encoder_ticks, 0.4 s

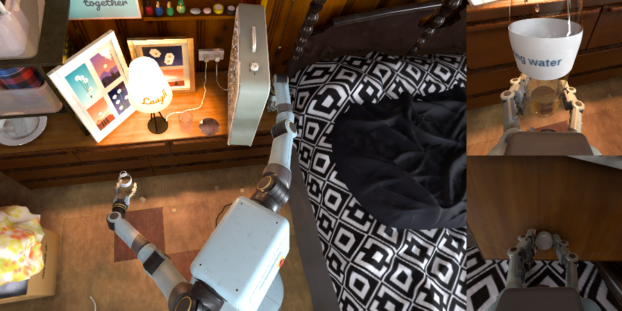R joints 50 67 28 51 -88 -101, 360 -828 565, 0 1 -100, 72 -70 0, 30. L joints 54 -8 39 64 -49 -95, 731 -25 464, 48 -78 -40, -87 -49 -9, 57. Torso joints 125. Camera 124 183 1942, 16 -41 -90, -83 -55 10
2620,2813,2364,2633,1048,903,30,2662,1954,2489,2781,1488,966,57,125

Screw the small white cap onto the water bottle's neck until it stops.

2598,2841,2412,2665,1012,926,20,2661,1954,2490,2781,1488,967,53,126
